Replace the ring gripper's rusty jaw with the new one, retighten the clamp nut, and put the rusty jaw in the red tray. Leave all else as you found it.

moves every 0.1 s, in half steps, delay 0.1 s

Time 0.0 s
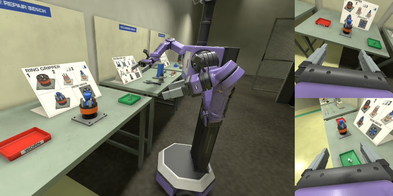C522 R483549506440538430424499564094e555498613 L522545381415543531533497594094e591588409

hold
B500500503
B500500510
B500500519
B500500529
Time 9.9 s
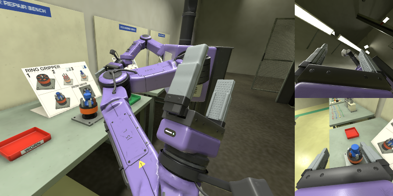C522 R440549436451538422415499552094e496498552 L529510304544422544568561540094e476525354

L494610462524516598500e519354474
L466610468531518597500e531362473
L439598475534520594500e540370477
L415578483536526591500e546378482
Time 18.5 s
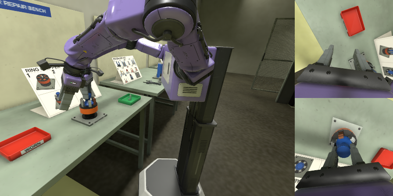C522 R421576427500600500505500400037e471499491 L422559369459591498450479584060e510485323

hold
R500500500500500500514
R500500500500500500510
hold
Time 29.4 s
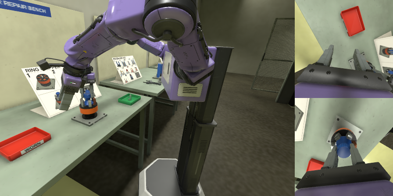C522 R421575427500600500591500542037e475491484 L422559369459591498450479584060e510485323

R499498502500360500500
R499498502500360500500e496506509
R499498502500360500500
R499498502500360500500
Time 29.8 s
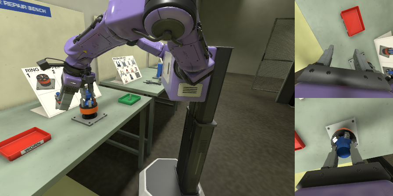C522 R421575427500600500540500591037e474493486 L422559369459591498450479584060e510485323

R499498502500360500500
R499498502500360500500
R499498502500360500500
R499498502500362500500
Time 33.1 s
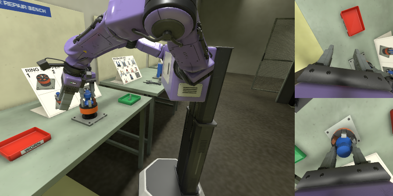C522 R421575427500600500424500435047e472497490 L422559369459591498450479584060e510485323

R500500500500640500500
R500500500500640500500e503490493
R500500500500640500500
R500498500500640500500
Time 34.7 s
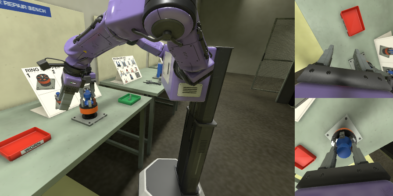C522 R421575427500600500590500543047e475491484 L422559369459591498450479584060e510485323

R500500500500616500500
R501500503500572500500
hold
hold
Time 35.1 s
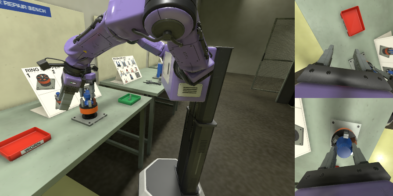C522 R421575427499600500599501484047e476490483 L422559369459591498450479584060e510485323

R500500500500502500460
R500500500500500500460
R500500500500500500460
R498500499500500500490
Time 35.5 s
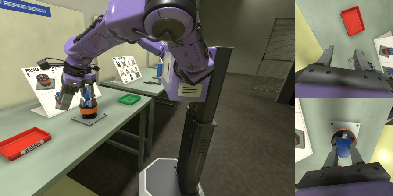C522 R421575427500600500598500482037e476490483 L422559369459591498450479584060e510485323

R498500499500474500490
R498500499500432500490
R498500499500392500500
R500500500500370500500e493508510
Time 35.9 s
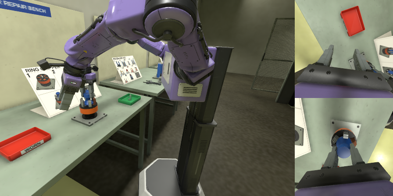C522 R421575427500600500600500504037e476491484 L422559369459591498450479584060e510485323

R500500500500362500500
R500500500500360500500
R500500500500360500500
R500500500500360500500
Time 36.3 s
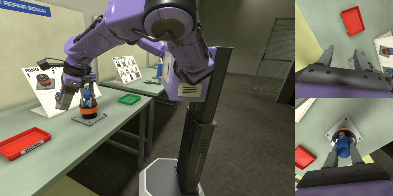C522 R421575427500600500566500575037e474492486 L422559369459591498450479584060e510485323

R500500500500360500500
R500500500500360500500
R502500501500360500500e496506505
R502500501500360500500
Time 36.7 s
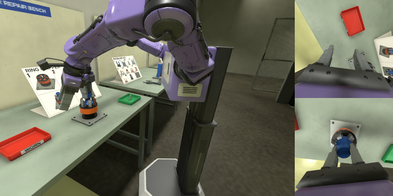C522 R421575427500600500490500600037e473494488 L422559369459591498450479584060e510485323

R502500501500360500500
R501500503500360500500
R501500503500360500500
R501500503500360500500
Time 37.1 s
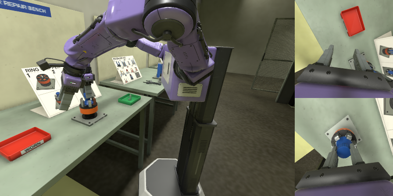C522 R421575427500600500427500568037e473495489 L422559369459591498450479584060e510485323

R500500504500362500500
R500500504500362500500e498502504
R500500504500362500500
R498500504500360500500
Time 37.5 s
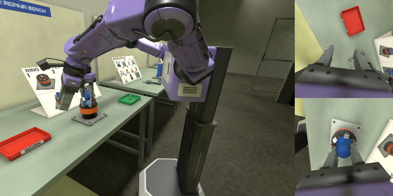C522 R421575427500600500401500483037e472497490 L422559369459591498450479584060e510485323

R498500504500360500500
R498500504499360502500
R499500502499360502500
R497500501500360500500
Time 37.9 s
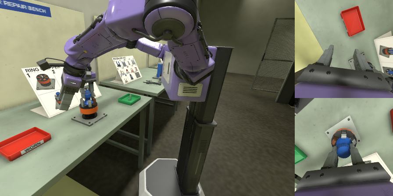C522 R421575427500600500446500416037e472498491 L422559369459591498450479584060e510485323

R497500501500384500500
R497500501500428500500
hold
hold
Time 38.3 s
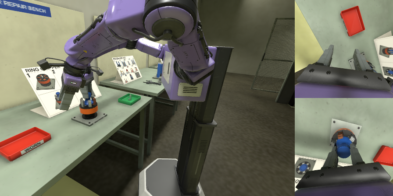C522 R421574427500600500503500400037e471499491 L422559369459591498450479584060e510485323

hold
hold
R497500501500502500514
R497500501500502500510
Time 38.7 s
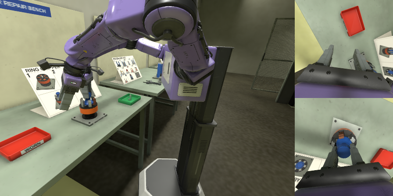C522 R421574427500600500505500400048e471499491 L422559369459591498450479584060e510485323

hold
hold
R502500501500508500500
R502500501500546500500e504492497
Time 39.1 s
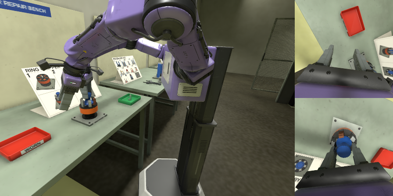C522 R421575427500600500504500400047e471499491 L422559369459591498450479584060e510485323

R500500500499588502500
R500500500499620502500
R500498500500634500500
R500498500500638500500
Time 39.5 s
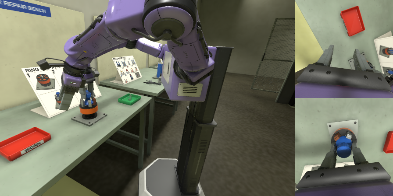C522 R421575427500600500447500415047e472497490 L422559369459591498450479584060e510485323

R500498500500640500500
R500500500500640500500e504492495
R500500500500640500500
R500500500500640500500
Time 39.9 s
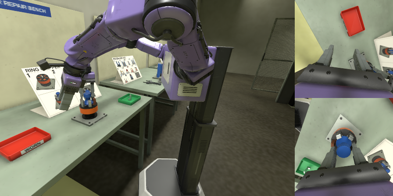C522 R421574427500600500404500472047e472497490 L422559369459591498450479584060e510485323

R500500500500640500500
R500500500499640502500
R500500500499640502500e505488494
R502500501500640500500
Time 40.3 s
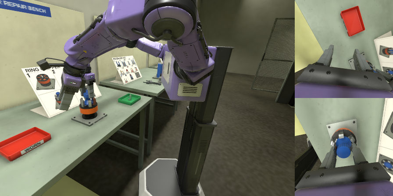C522 R421575427500600500420500560047e473496489 L422559369459591498450479584060e510485323

R502498501500638500500
R502498501500638500500
R500500500500640500500
R500500500500640500500
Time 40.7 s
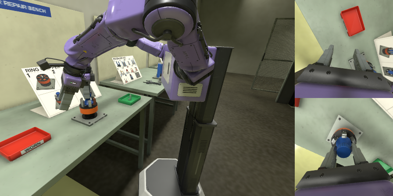C522 R421574427500600500479500598047e473494488 L422559369459591498450479584060e510485323

R500500500500640500500e508488488
R500500500500640500500
R500500500500640500500
R500498500500638500500
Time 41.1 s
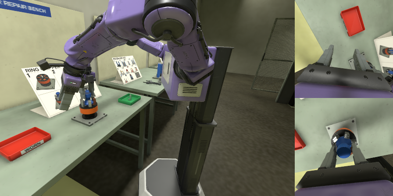C522 R421575427500600500558500582047e474493486 L422559369459591498450479584060e510485323

R500498500500638500500
R501500503500640500500e510486485
R500500500500632500500
R500500500500594500500
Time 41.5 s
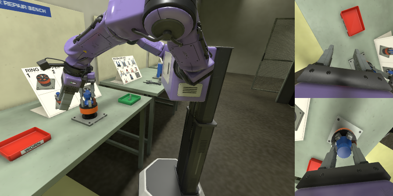C522 R421575427500600500600500504047e476490484 L422559369459591498450479584060e510485323

hold
R500500500500518500500
R500500500500504500460
R500500500500500500460
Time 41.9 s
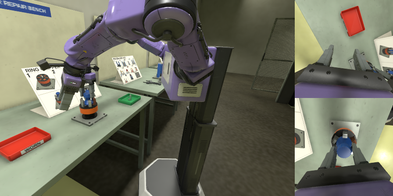C522 R421575427500600500598500482043e476490483 L422559369459591498450479584060e510485323

R500500500500500500460
R500500500500500500490
R500500500500492500490
R500498500500454500490
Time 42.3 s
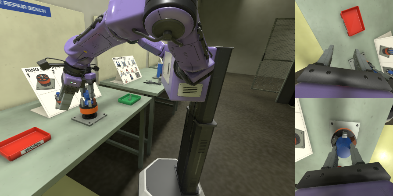C522 R421575427500600500598500482037e476490483 L422559369459591498450479584060e510485323

R500498500500410500500
R500498500500378500500
R500498500500366500500
R500498500500362500500
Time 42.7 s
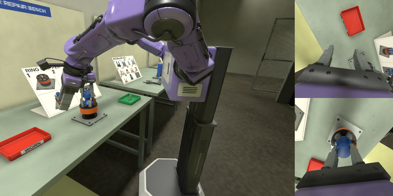C522 R421575427500600500591500542037e475491485 L422559369459591498450479584060e510485323

R500498500500360500500e494508508
R500498500500360500500
R500498500500360500500
R499498502500360500500
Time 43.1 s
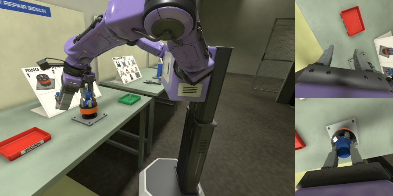C522 R421574427500600500540500592037e474493486 L422559369459591498450479584060e510485323

R499498502500362500500
R499498502500362500500
R499498502500360500500e496506503
R499498502500360500500
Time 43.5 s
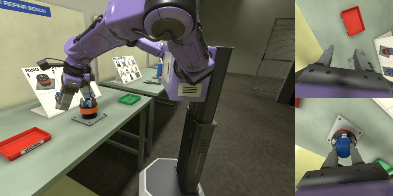C522 R421574427500600500451500587037e473495488 L422559369459591498450479584060e510485323

R499498502500360500500
R499498502500360500500
R499498502500360500500
R499498502500360500500
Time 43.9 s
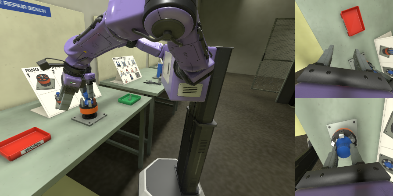C522 R421574427500600500406500533037e472496489 L422559369459591498450479584060e510485323

R499498502500362500500
R499498502500362500500e499502502
R499498502500360500500
R499498502500360500500
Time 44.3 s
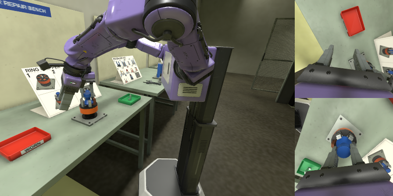C522 R421574427500600500417500445037e472497490 L422559369459591498450479584060e510485323

R499498502500360500500
R499498502500360500500
R499498502500368500500
R499498502500406500500
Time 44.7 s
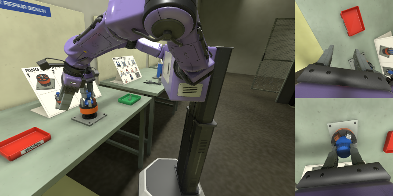C522 R421574427500600500474500403037e472498491 L422559369459591498450479584060e510485323

R499498502500450500500
hold
hold
hold
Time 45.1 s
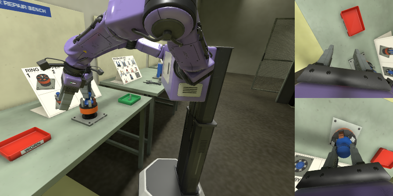C522 R421574427500600500505500400037e471499491 L422559369459591498450479584060e510485323

hold
R499500502500500500514
R499500502500500500510
R500500500
hold
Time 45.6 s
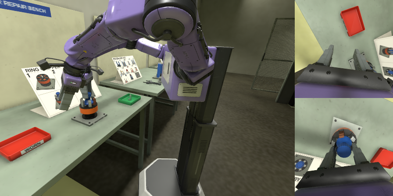C522 R421574427500600500505500400047e471498491 L422559369459591498450479584060e510485323

R501500498500526500500
R500500500500570500500e504492497
R502500501500608500500
R502500501500630500500
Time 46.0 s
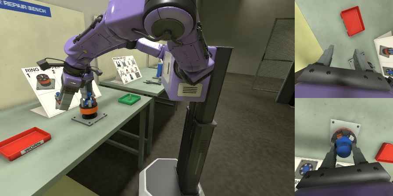C522 R421574427500600500474500404047e472498491 L422559369459591498450479584060e510485323

R502500501500636500500
R500500500500638500500
R500498500500640500500
R500498500500640500500e505490494
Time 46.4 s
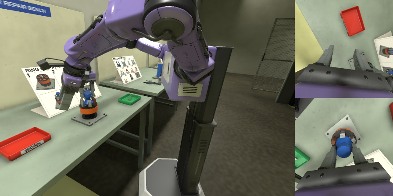C522 R421574427500600500412500452047e472497490 L422559369459591498450479584060e510485323

R500498500500640500500
R500500500500640500500
R500500500500640500500
R500500500500640500500
